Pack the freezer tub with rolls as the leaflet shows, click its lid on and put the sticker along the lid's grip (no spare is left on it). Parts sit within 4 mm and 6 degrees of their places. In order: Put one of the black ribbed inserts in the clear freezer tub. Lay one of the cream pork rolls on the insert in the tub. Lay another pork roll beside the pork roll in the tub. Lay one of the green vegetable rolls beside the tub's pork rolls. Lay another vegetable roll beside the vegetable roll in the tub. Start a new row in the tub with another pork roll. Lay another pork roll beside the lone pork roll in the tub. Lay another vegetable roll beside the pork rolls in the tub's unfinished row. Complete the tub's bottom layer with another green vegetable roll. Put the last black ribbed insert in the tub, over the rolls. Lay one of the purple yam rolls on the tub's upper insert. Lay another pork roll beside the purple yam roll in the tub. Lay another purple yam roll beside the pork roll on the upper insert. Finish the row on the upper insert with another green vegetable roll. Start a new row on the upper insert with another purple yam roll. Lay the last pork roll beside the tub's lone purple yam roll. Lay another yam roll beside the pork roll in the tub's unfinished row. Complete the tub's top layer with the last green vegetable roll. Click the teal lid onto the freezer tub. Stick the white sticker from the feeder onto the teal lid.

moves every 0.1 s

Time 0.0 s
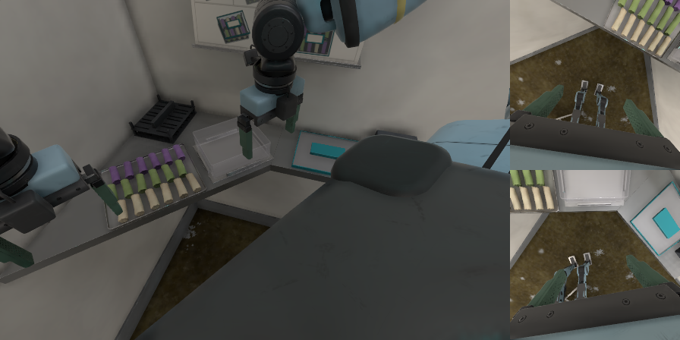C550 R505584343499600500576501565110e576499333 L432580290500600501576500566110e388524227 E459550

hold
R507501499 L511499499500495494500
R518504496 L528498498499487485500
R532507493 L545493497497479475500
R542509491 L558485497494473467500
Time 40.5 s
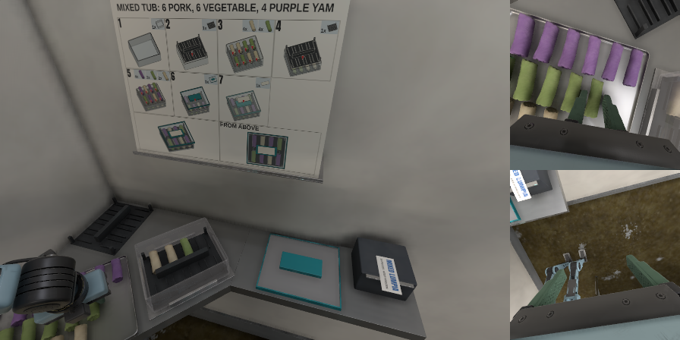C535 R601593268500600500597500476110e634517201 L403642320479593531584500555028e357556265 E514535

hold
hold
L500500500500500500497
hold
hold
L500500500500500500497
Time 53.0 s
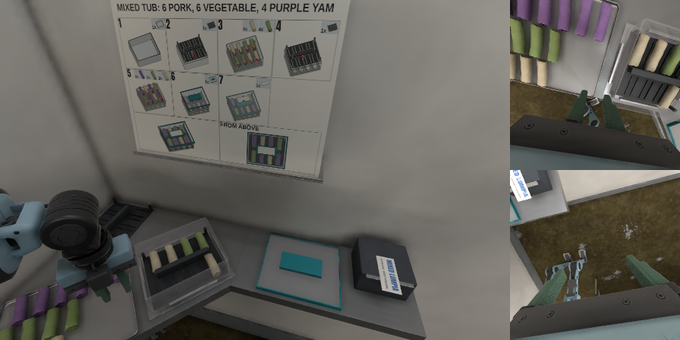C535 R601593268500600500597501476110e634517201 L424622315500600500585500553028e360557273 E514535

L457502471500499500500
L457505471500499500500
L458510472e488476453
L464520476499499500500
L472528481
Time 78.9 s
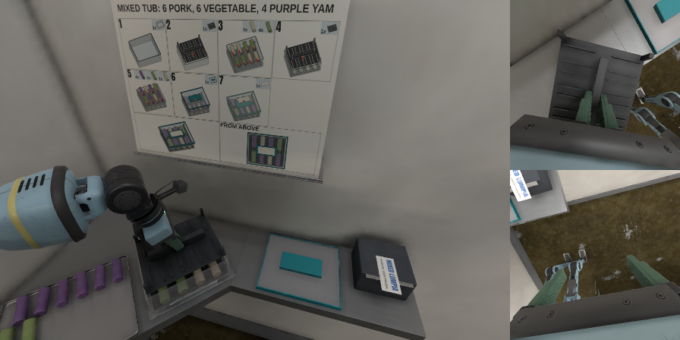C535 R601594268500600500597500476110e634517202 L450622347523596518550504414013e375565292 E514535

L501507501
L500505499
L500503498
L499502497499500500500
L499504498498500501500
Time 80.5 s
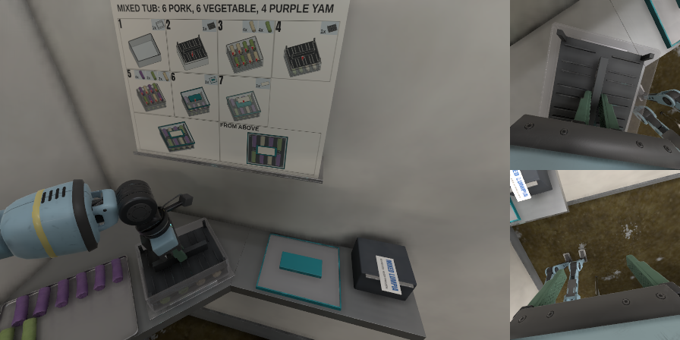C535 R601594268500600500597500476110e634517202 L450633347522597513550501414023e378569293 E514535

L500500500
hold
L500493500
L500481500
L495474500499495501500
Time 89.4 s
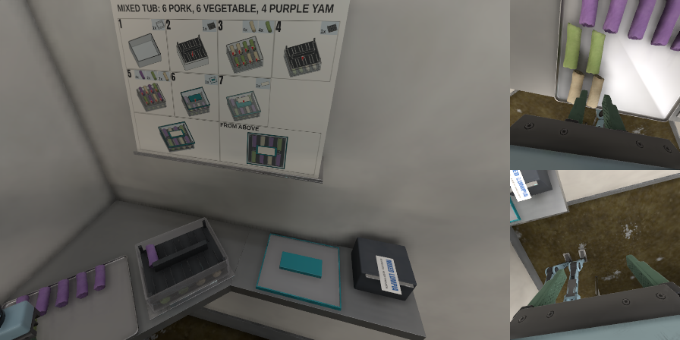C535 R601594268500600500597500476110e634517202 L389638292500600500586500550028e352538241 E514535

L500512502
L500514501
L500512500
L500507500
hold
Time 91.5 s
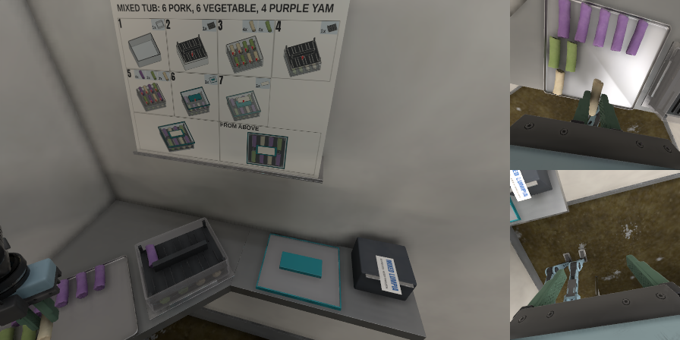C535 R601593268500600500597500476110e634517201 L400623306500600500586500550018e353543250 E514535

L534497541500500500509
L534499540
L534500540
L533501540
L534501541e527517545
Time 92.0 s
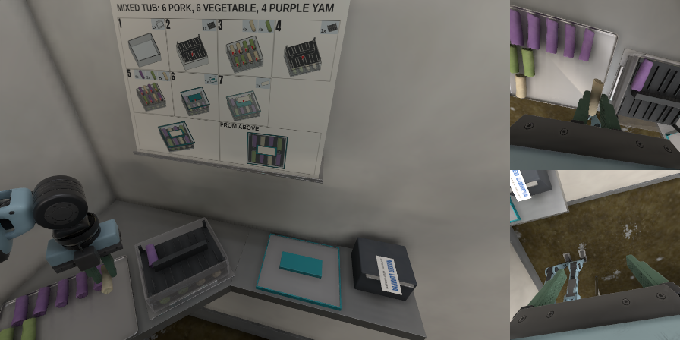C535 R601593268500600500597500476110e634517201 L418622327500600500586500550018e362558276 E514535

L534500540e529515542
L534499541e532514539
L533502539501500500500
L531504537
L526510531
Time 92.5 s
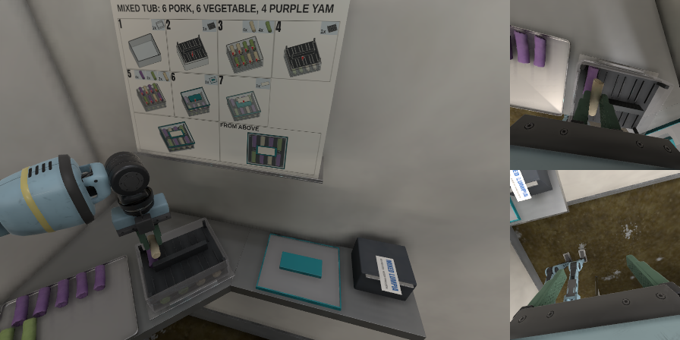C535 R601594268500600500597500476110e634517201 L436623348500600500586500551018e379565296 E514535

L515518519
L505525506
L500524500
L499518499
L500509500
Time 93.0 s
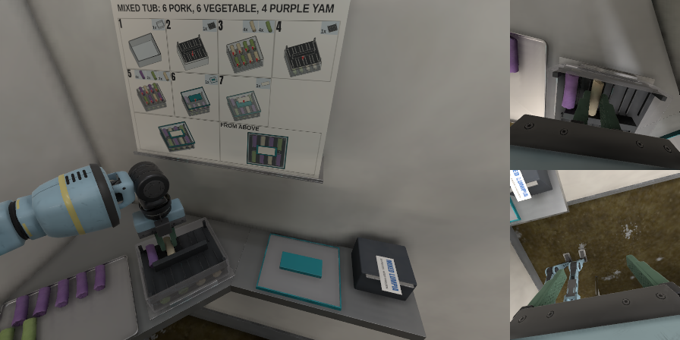C535 R601593268500600500597500476110e634517201 L440633353500600500586500550018e385570300 E514535

hold
hold
hold
L500501500500500500510
hold
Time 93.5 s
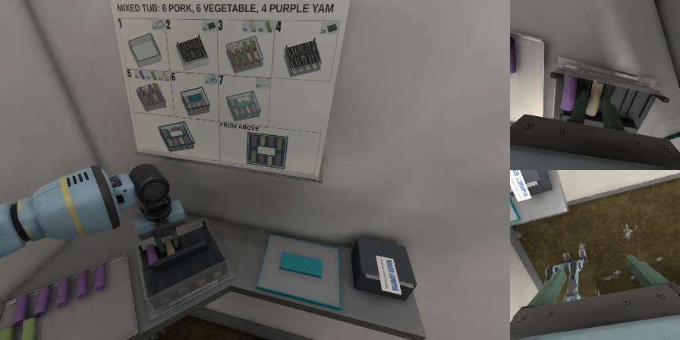C535 R601594268500600500597500476110e634517201 L440634353500600500586500550028e385571299 E514535

hold
hold
L500494500
L500484500
L493476498
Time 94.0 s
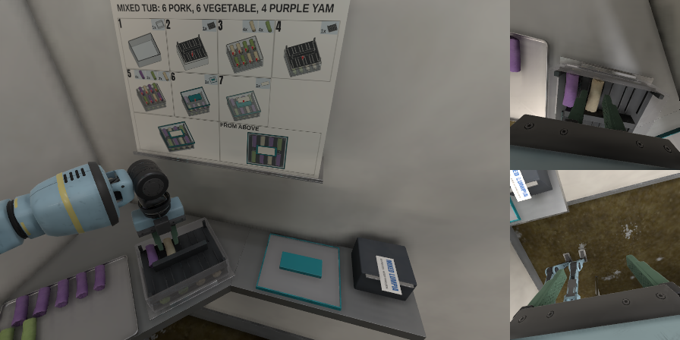C535 R601594268500600500597500476110e634517201 L439630353500600500586500550028e385570299 E514535

L481473493502501501500e482483490
L468479489503501502500
L459490485504501502500
L454498483504502502500
L453501483504502503500
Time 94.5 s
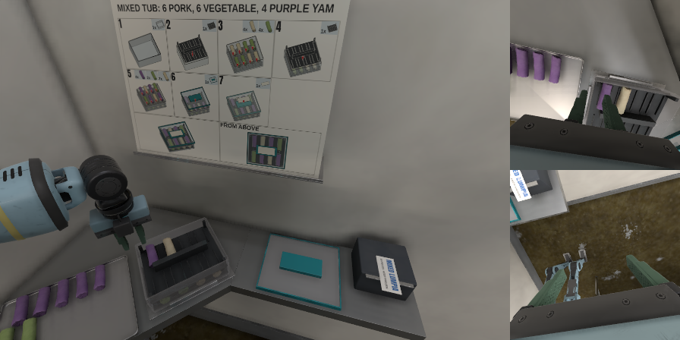C535 R601594268500600500597500476110e634517201 L420622346497600507588500548028e371562288 E514535

L453504483504501503500
L453507483505501503500
L458515485505502502500
L466526488503502502500
L478530492502501501500
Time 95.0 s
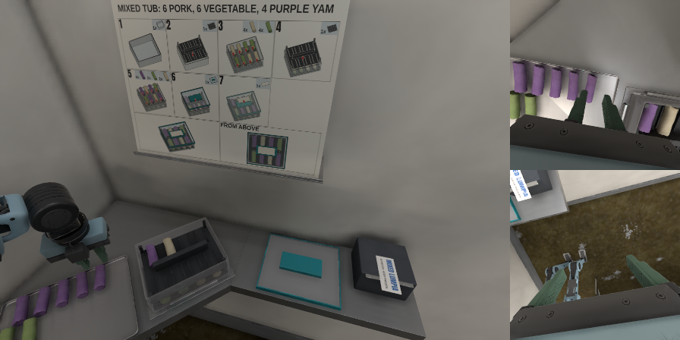C535 R601594268500600501597501476110e634517202 L400629339492599515589500546028e360556271 E514535

L491526497
L498517499
L501507500
hold
L500500500
hold
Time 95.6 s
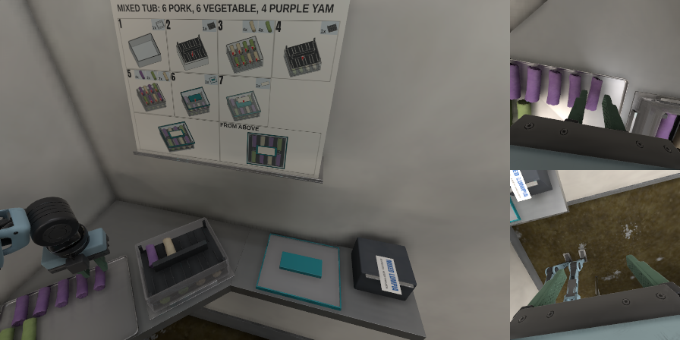C535 R601594268500600500597500476110e634517201 L397637338492598516589500546028e359557270 E514535

L500503500
L501509499
L501514499
L500514499
L500510499
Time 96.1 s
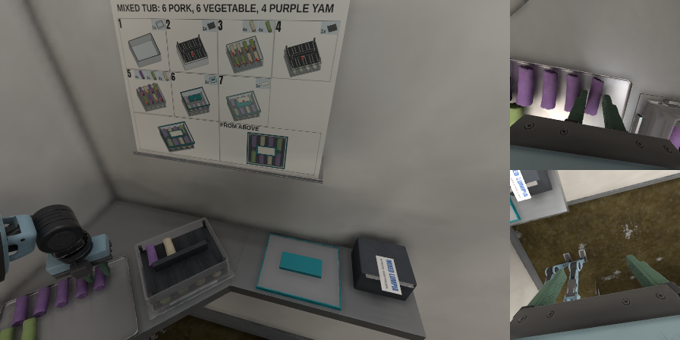C535 R601594268500600500597500476110e634517201 L397642338492598515589500546028e360559271 E514535

L500505500500500501500
hold
hold
L500499500
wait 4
L500499500500500500497
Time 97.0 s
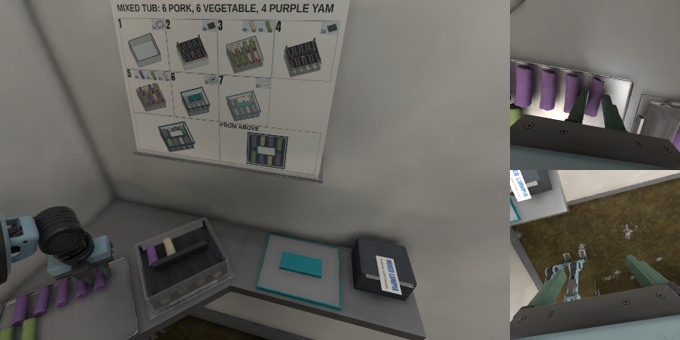C535 R601594268500600500597500476110e634517201 L397643338492598516589500546027e360560272 E514535

L500499500500500500496
L500500500
L500501500500500500497
hold
L500500500500500500497
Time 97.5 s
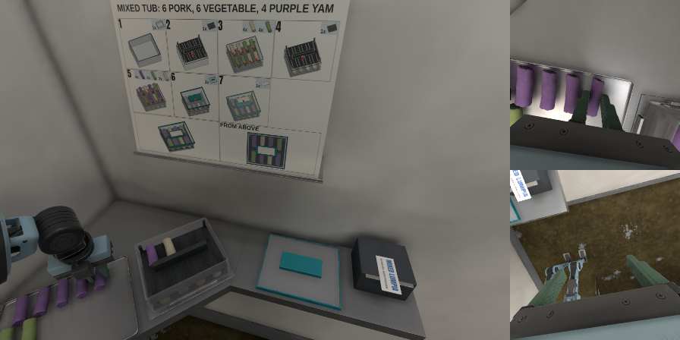C535 R601594268500600500597500476110e634517201 L397643338491598516589500546022e360560272 E514535

hold
hold
L500495500
L500484500
L503470501
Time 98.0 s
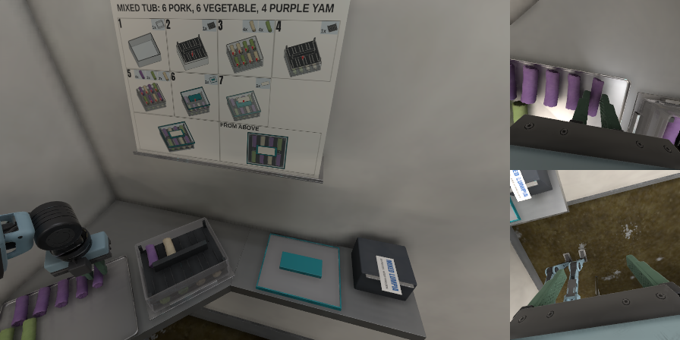C535 R601594268500600500597500476110e634517201 L398638338492598516589500546020e360558271 E514535

L507459503500500500497
L518459508500500500496
L531470514500499500509e511503522
L543482518500498500497
L547491520
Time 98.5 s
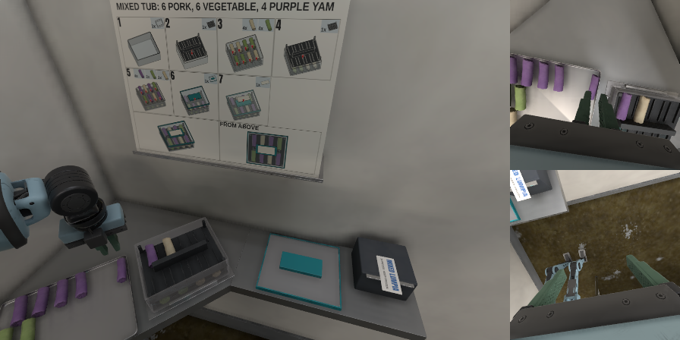C535 R601593267500600500597500476110e634517201 L412621344492598516588500547015e363558278 E514535

L548497520500499500497
L542500517500499500500
L524500509500499500500
L507499503
hold
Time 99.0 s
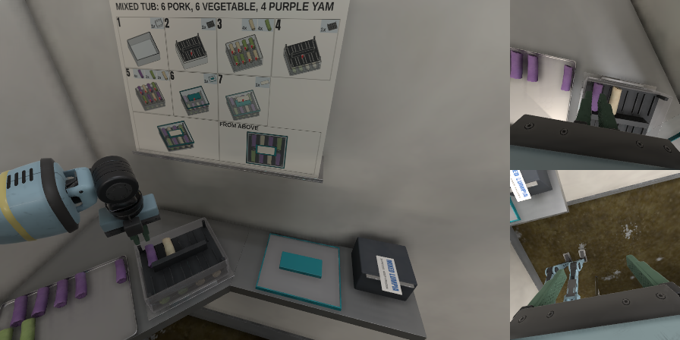C535 R601593268500600500597500476110e634517201 L426621349491598515587500548012e373563290 E514535

hold
hold
L491501496500500500519
L480502492
L468504487500499500500
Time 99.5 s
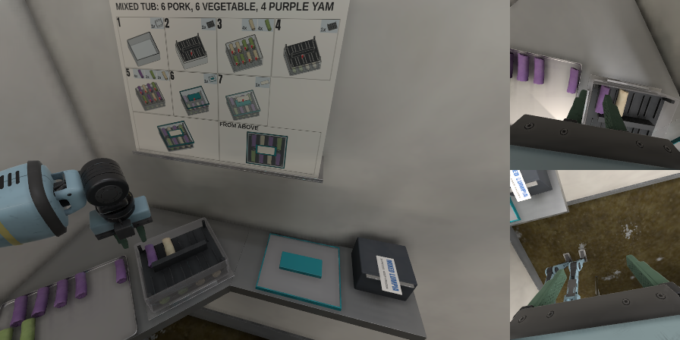C535 R601593267500600500597500476110e634517201 L421621347491598516587500549031e370562287 E514535

L462508484500498500500
L469520487
L482531491
L493531496
L498522499
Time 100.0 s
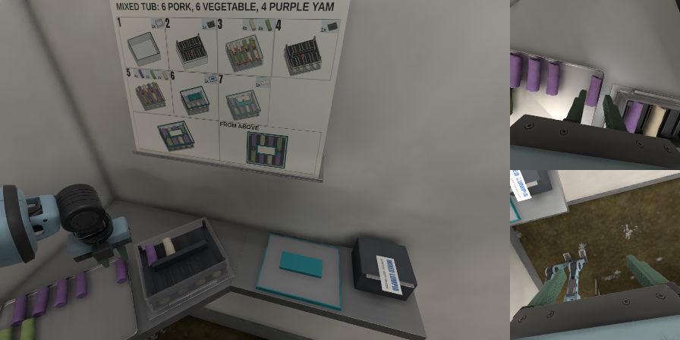C535 R601593267500600500597500476110e634517201 L409634342491598515587500550031e364561278 E514535

L500512500
hold
hold
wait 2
L500506500
L499513500499499500500
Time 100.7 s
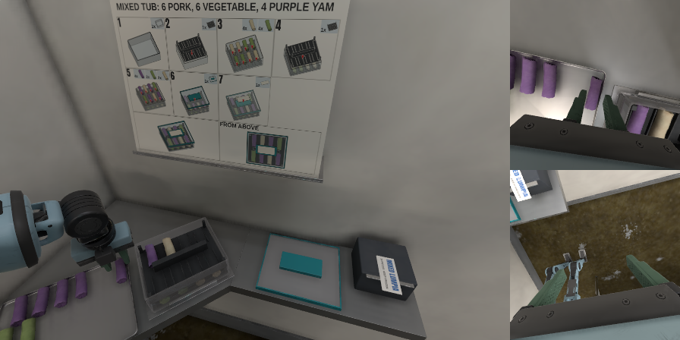C535 R601593268500600500597500476110e634517201 L409637342491598515587500550031e364562279 E514535

L499517499
L500515500
L500509500
hold
hold
hold
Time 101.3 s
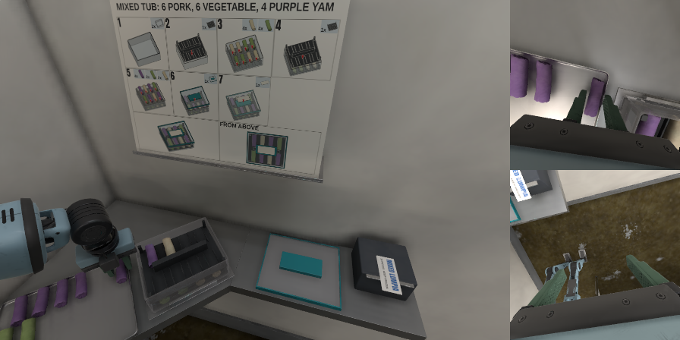C535 R601593268500600500597500476110e634517201 L409642342491599514586501551031e365565280 E514535

L500500500500500499497
L500500500500500499496
hold
L500500500500500501497
hold
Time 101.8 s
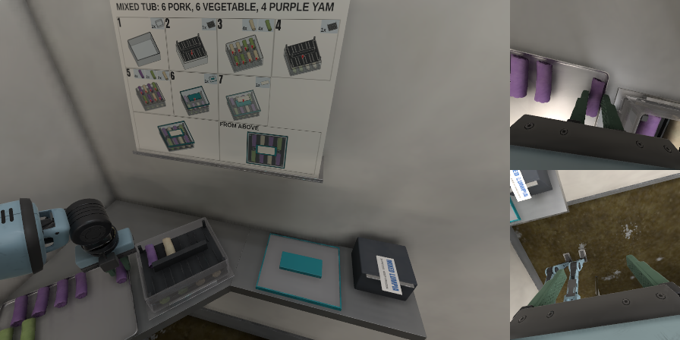C535 R601593268500600500597500476110e634517201 L409642342491599515586501551024e365565279 E514535

L501500500500500500497
hold
L500500500500500500497
hold
L500501500
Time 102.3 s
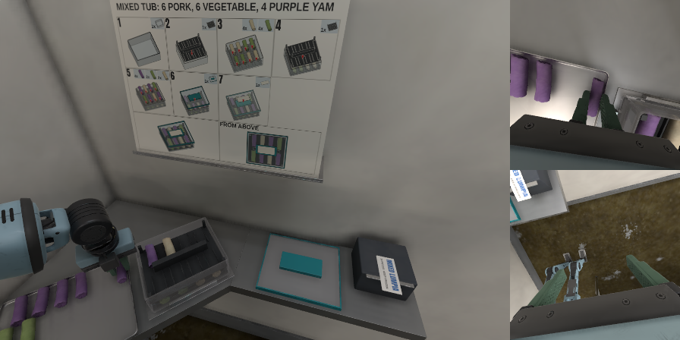C535 R601593268500600500597500476110e634517201 L409642342491599515586501551020e365565279 E514535

L500495500
L500484500
L501469501
L503457502500500500497
L513458506500500500496e503488508
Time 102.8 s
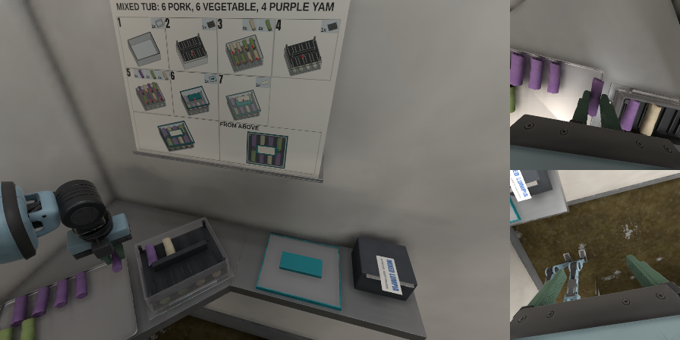C535 R601593268500600500597500476110e634517201 L410628343491598515586500551019e364561278 E514535

L528468513500500500509e513497521
L541481518500500500497
L547493519
L548499520500500500497
L544500518
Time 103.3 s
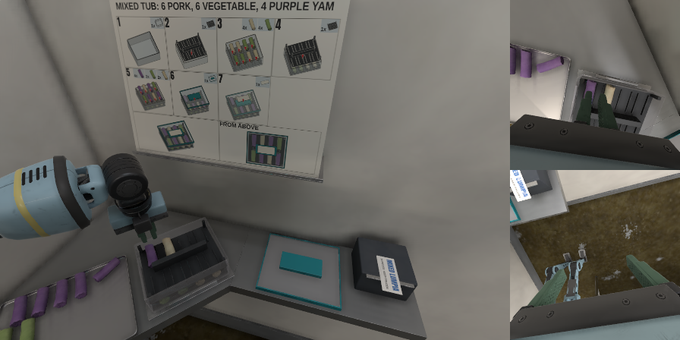C535 R601593267500600500597500476110e634517201 L433621352491599514586500551013e376564293 E514535

L526500511
L508501503
hold
L498500499500501500516
L492499498500506500500
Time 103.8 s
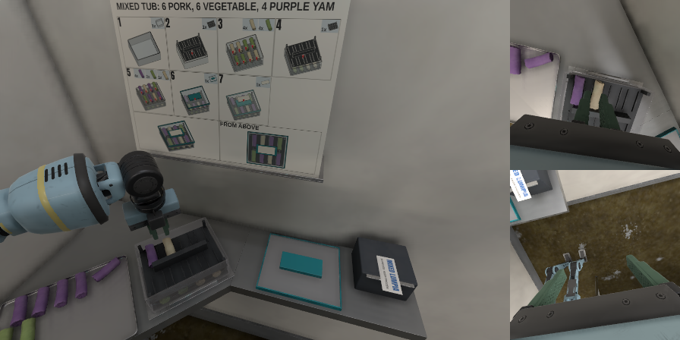C535 R601593267500600500597500476110e634517201 L437621354491599515587500550024e382566298 E514535

L485500496500512500500
L475501493500520500500
L468501491500526499500
L462501489500528499500
L460501488500528500500
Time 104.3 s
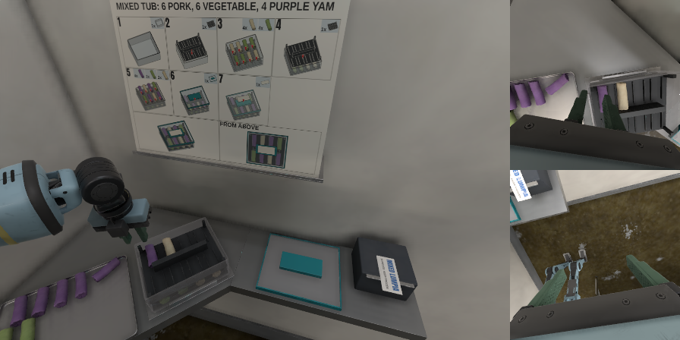C535 R601593267500600500597501476110e634517201 L421621349498599517600500510029e370562286 E514535

L457502487500528500500
L456503487500529500500
L462504488500529499500
L470506490500528499500
L481516494500523500500
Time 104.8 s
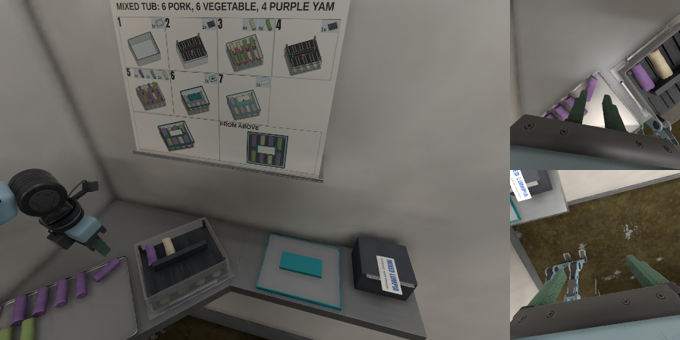C535 R601593267500600500597501476110e634517201 L401624343508598516591500459029e359555270 E514535

L490527497500516500500
L497529499500509500500
L499525499
L500515499
hold
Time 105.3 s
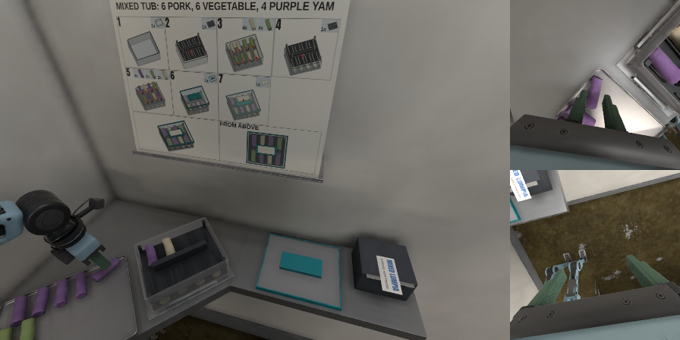C535 R601593267500600500597500476110e634517201 L399636342509598515586500449029e359557270 E514535

L500501500
hold
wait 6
L501507500
L502514500
L502517499
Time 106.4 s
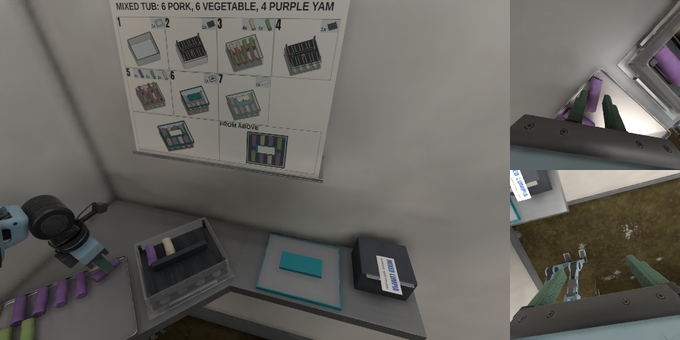C535 R601593267500600500597500476110e634517201 L400640342509598515586500449029e360558271 E514535

L500515500
L500509500
L500503500
hold
L500500500
L500500500500500500497
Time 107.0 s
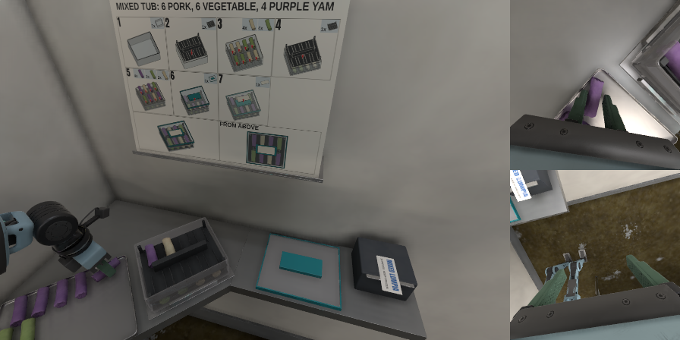C535 R601593267500600500597500476110e634517201 L400643342509598515586500449028e360560272 E514535

hold
L500500500500500500497
hold
L500500500500500500497
hold
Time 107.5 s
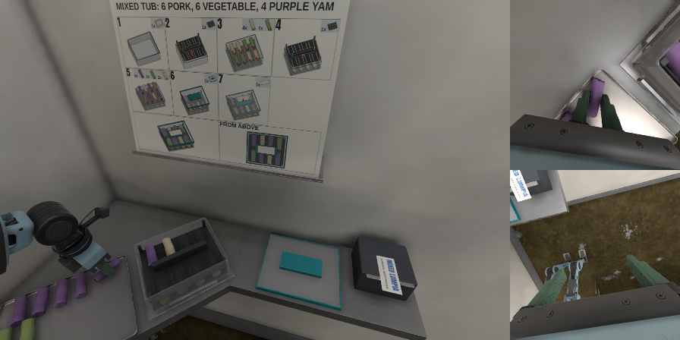C535 R601593267500600500597500476110e634517201 L400643342509598515586500449021e360560272 E514535

L500498500
L500488500
L501476501500500500497
L505464502500500500496
L509458503500499500509
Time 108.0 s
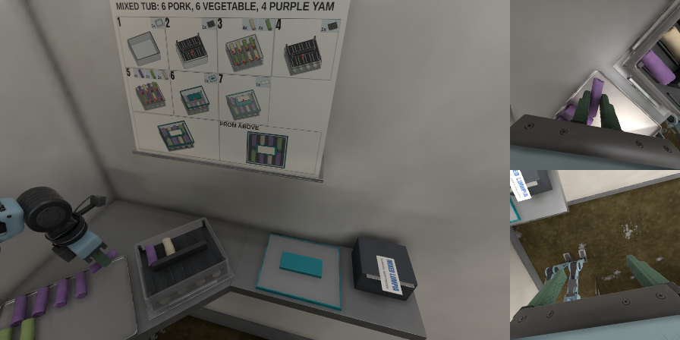C535 R601593267500600500597500476110e634517201 L401634343509598515586500449019e359557270 E514535

L513466505500493500497
L517480506499486500496
L522489508499483500509e508503516
L525493509500482501509
L529496510500482501509
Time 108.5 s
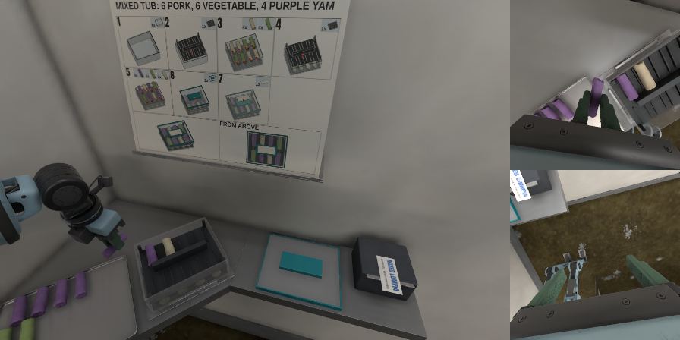C535 R601593267500600500597500476110e634517201 L412622346504599517597500474018e362557276 E514535

L530498510500482500500
L530499510500482500500
L529500509500481500500
L529500509501481500500
L530500510501482500500
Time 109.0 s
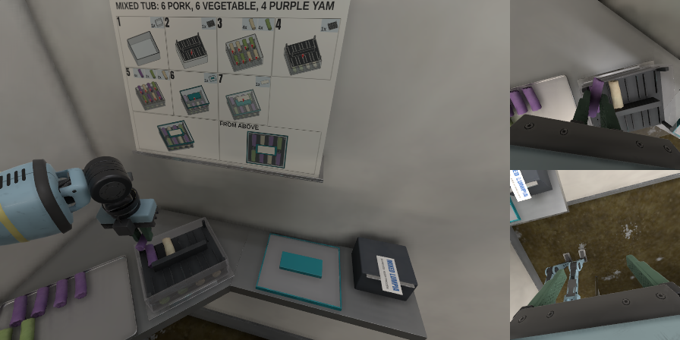C535 R601593267500600500597500476110e634517201 L428622352499598517600500508018e372563289 E514535

L530500510500482500500
L530500509500482500500
L530500509500482500500e527505523
L530501510500482500500e528504522
L527504508500483500500
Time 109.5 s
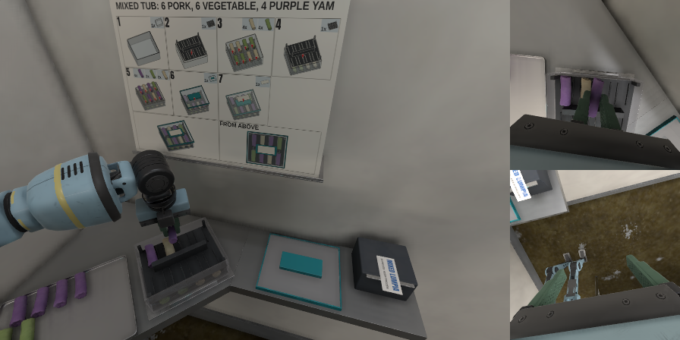C535 R601593267500600500597500476110e634517201 L445622357493599515591500541018e385567301 E514535

L521509506500486500500
L512518504501491500500
L505525502
L501524500500500500500
L500517499
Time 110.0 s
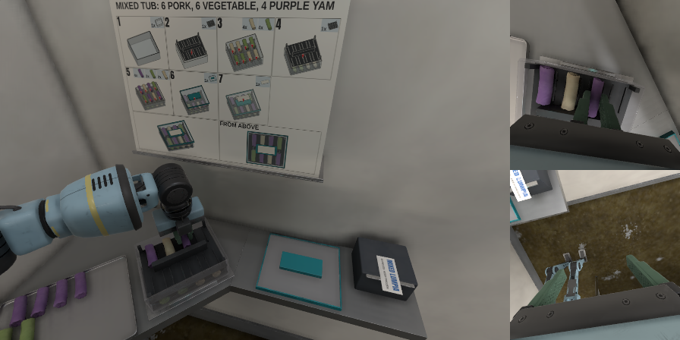C535 R601593267500600500597500476110e634517201 L449632358492599515586500550018e393572304 E514535

L500509499
L500503500
hold
hold
L500500500500500500510
hold
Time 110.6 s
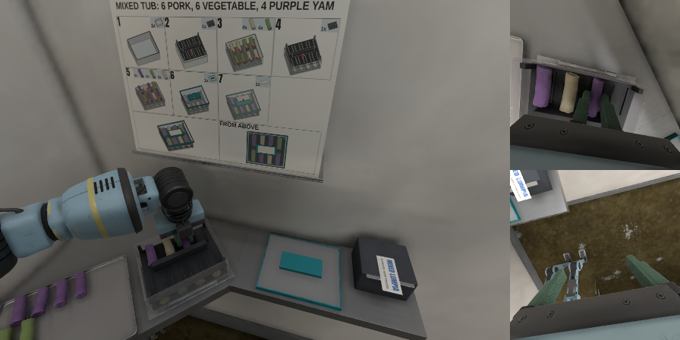C535 R601593267500600500597500476110e634517201 L449633358492599515586500550027e393573304 E514535

hold
hold
L500498500
L500488500
L498476499
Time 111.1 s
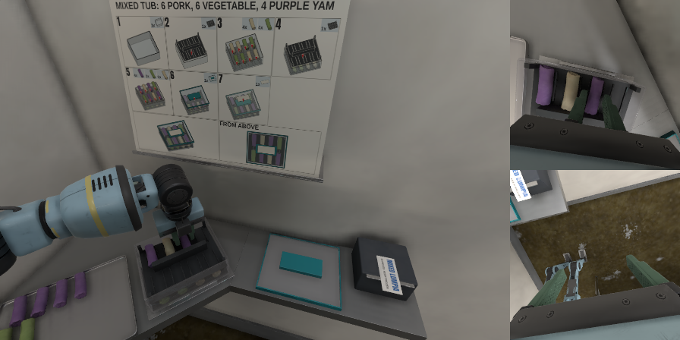C535 R601593267500600500597500476110e634517201 L449630358492599515587500550028e392572304 E514535

L486472491501499501500
L473476480502499502500
L461486472502499502500e461485474
L456495468503499502500e458485467
L455500467503499502500e459486462
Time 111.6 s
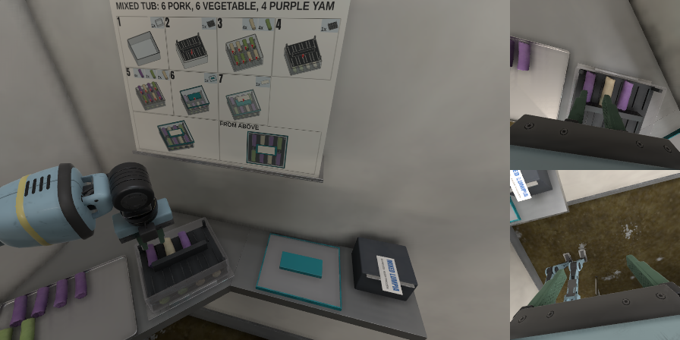C535 R601593267500600500597501476110e634517201 L432622346488597520586500552028e377565294 E514535

L455500467502499502500e462485459
L455500467502499502500e464481456
L456500467503499502500
L455500466503499502500
L455500466503499502500
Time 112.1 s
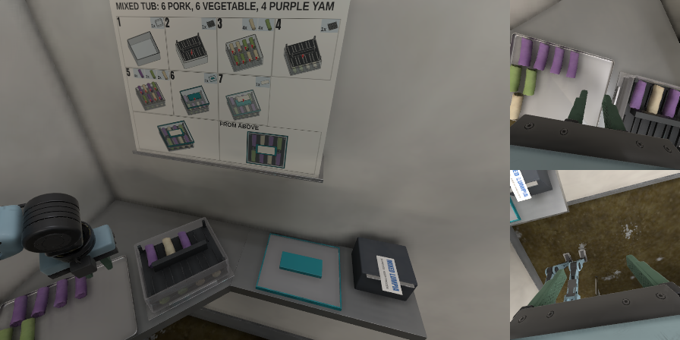C535 R601593267500600500597501476110e634517201 L407622328484596525585500553028e359555270 E514535

L455501467502499502500
L455502467502499502500
L456504468503499501500
L457508468503499501500
L461518471503499502500e499479464
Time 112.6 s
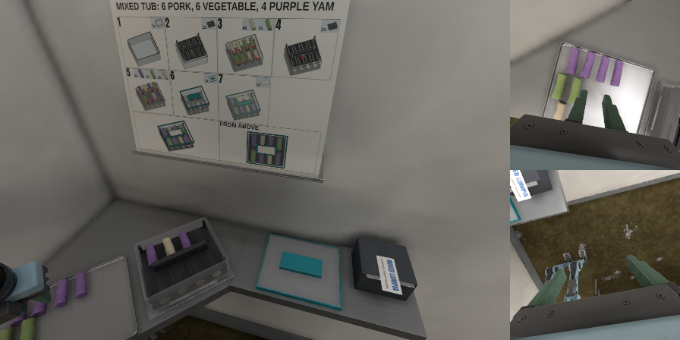C535 R601593267500600500597501476110e634517201 L384625310481594530584500555028e352538243 E514535

L467527476502499502500e500490479
L480529486e499500494
L493524495e499506507
L500515499
hold
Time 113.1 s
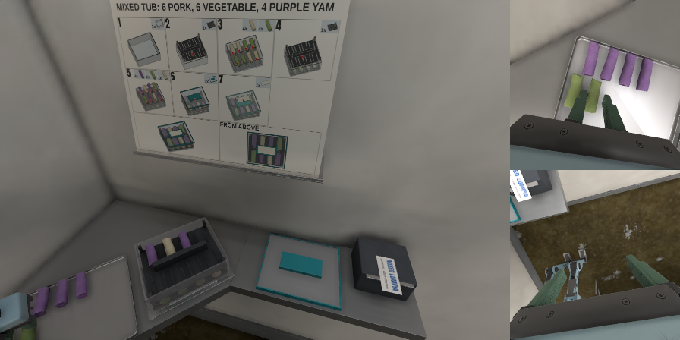C535 R601593268500600500597500476110e634517201 L377637305480593531583500555028e352537240 E514535

hold
hold
L500506500501501500500
L499512500
L500514500
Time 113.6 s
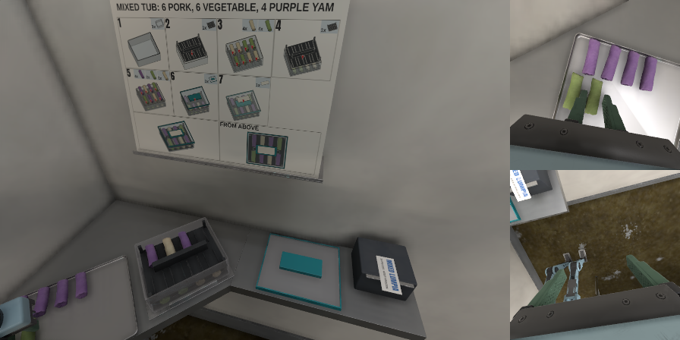C535 R601593268500600500597500476110e634517201 L377640305480593532584500554028e352538241 E514535

L500512500
L500507499
hold
L500500500
hold
L500500500500500500497
